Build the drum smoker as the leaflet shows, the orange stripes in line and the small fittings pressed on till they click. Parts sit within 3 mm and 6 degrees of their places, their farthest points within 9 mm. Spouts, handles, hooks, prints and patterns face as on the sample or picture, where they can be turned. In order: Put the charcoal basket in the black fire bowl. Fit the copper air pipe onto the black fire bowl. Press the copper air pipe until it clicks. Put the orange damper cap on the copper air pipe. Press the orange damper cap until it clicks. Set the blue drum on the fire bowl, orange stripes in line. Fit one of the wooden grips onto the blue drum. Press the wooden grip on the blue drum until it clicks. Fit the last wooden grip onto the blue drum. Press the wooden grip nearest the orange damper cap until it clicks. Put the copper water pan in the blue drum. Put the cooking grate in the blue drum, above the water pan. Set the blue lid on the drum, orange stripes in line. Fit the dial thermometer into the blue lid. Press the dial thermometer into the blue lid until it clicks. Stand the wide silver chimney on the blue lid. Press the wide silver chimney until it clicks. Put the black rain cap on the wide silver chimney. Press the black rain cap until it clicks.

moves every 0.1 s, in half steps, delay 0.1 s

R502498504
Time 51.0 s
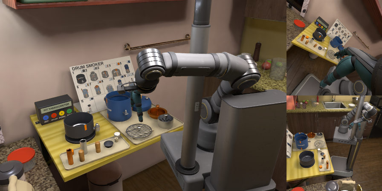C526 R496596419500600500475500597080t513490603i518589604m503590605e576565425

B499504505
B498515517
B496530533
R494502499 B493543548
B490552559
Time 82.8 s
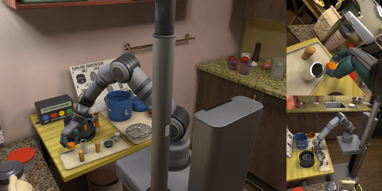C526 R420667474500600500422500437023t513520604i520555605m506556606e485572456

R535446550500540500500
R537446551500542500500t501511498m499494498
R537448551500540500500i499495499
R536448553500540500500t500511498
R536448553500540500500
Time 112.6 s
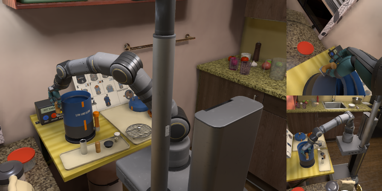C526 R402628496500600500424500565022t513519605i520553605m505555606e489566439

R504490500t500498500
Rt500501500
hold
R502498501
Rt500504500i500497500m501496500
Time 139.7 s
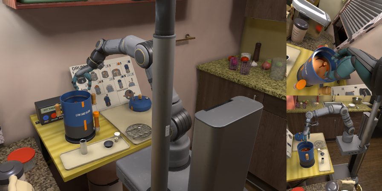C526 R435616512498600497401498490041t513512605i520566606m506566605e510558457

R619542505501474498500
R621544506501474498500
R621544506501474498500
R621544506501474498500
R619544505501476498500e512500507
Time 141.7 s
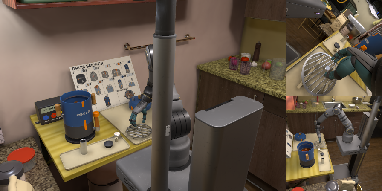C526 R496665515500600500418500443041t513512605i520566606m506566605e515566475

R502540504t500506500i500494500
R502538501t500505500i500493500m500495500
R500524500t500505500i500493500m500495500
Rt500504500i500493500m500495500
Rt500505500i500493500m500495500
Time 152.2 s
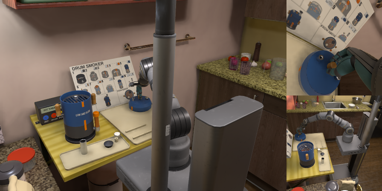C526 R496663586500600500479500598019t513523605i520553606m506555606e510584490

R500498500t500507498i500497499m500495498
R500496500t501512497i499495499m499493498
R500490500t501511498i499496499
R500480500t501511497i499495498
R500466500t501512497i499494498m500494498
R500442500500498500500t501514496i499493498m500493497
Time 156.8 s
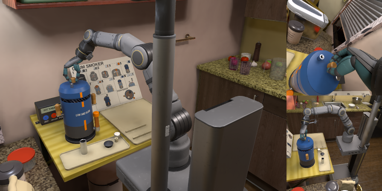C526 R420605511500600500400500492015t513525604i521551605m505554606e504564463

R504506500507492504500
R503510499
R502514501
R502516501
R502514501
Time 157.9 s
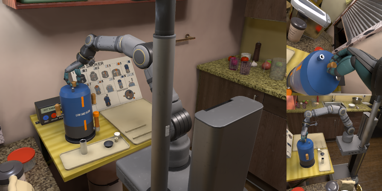C526 R420610511498600504401498488015t513525604i521551605m505554605e505563463

Rt501511497i498495499m500493497
Rt500504499i499498500m500498499
R502494501t500499500i500501500m500501500
R502486501t500499500m500501500
R502470501t500498500i500502500m500502500
R504454500t500498500i500502500m500502500
R519450500500504500500t500495500i500506500m500505500
R538456495500508500500t500490500i500512500m500510500
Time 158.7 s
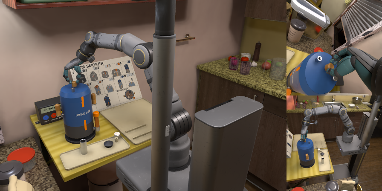C526 R421604511498600504401498488021t513522605i520554605m506557606e506562462

R569478491498514499500t500486500i500516500m500514500
R591500486498520499500t500487500i500514500m500513500
R609522483498524499500t500492500
R617536483498528499500
R618546481498530499500
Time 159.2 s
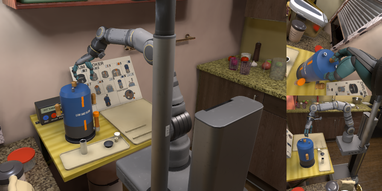C526 R436602508498600504400498500052t513507605i521571605m506572606e516555452

R617552483497530498500
R608564482497528498500
R597576484497528498500
R572596490497528498500
R546610493497530498500
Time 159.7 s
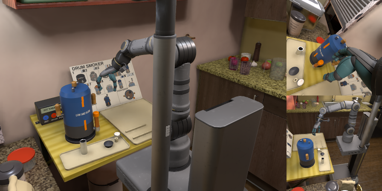C526 R462615504499600502403498524054t513506605i521572605m506573606e530552435

R522620499498530499500
R507624500498528499500
R500626500498528499500
R499626502498526499500
R502618501500518500500
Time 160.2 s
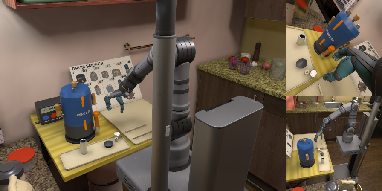C526 R468646503500600500412500548054t513506605i521572605m506573606e526553441

R503608502500510500500
R503588502
R501568503
R499540502
hold
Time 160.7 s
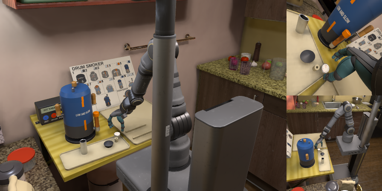C526 R469668503500600500416500554054t513506605i521572605m506573606e516556455

R501502503
R501498503500502500500
hold
hold
hold
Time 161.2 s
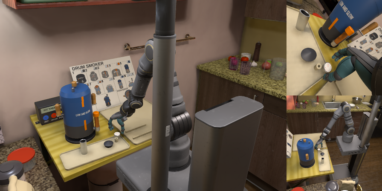C526 R469669503500600500416500554054t513506605i521572605m506573606e516556455

hold
hold
R499500502
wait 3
R500512500t500504500i499495500m500495500
R498522499
R500530500t500504500i500495500m500495500
R501526503t500504500i500495500m500494500
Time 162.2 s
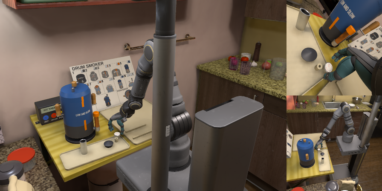C526 R468671503500600500416500554049t513508605i520569605m506570606e514557457

R502518501t500504500i500495500m500494500
Ri500495500m500494500
Rt500504500i500495500m500494500
Rt500504500i500495500m500494500
Rt500504500i500495500m500494500
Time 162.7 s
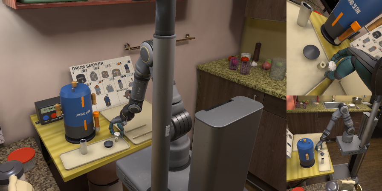C526 R468674503500600500416500554036t513513605i520562605m506562606e511559459

Rt499505500i500495500m500494500
Rt499501500i500495500m500498499
Ri500495500
R499496502t500505499i500499499m500496498
R499490502t501512498i499497499m500494498
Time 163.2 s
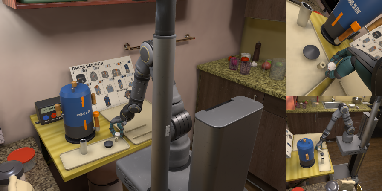C526 R468674503500600500416500554029t512515605i520556606m506557606e511559459

R501480503t501515497i499496498m499493498
R502468501500498500500
R500442500500494500500
R498420499500486500500m500492498
R499406502500476500500i499495499
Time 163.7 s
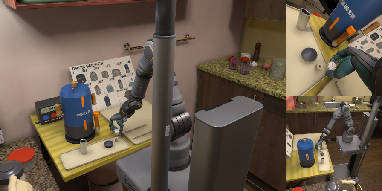C526 R468666503500600500415500552026t513517605i520556605m505557606e518555452

R502402501500466500500t501514497i499494499m500491497
R503402502498460499500t501516497i499493499
R504402500499458497500t501516496i499493498
R504402500499458497500
R502400501498456499500
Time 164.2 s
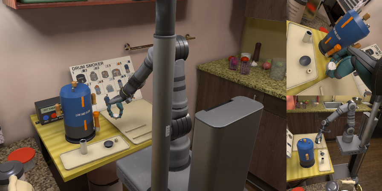C526 R468643503500600501403499526026t513517605i520555605m505556606e526553441

R492400502498456499500
R480402502498456499500
R462410500500456500500
R446420500500456500500
R428432498500456500500
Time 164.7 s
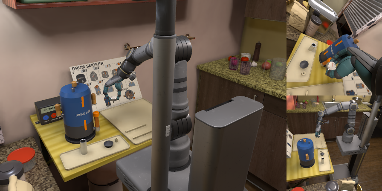C526 R465622503500600500400500494026t513517604i520555605m505556606e526553442

R418442499499458502500
R411452499499458502500
R408458497499456502500
R405462498500456500500
R405462498500458500500
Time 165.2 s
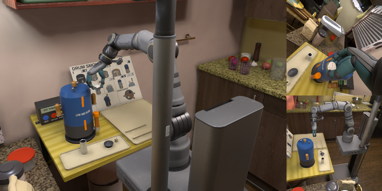C526 R446609502500600500409500460026t513517604i520555605m505556606e516556454

R407464499499462502500
R411470499499468502500
R427484500501480503500
R447500498501490503500
R472504499
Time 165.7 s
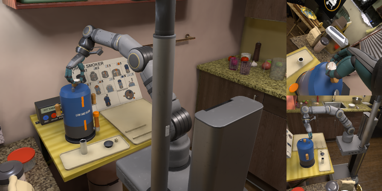C526 R425602501501600500424500435026t513517604i520555605m505556606e499569468

R490502501
hold
hold
hold
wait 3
Rt500516496
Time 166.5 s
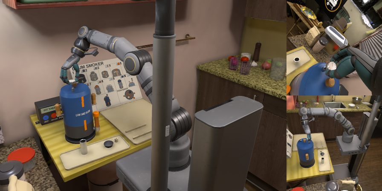C526 R421602501500600500425500434026t513517604i520555605m505556606e496571469

hold
hold
R501500498505500496500
R500504496510500492500
R500508496
R501512498505500496500
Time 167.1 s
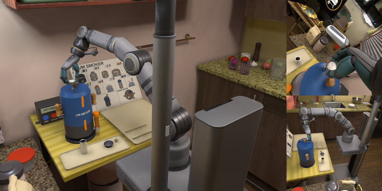C526 R421603500503600504425504434026t512517604i520555605m505556606e496571468

R502514501
R502514501
hold
hold
hold
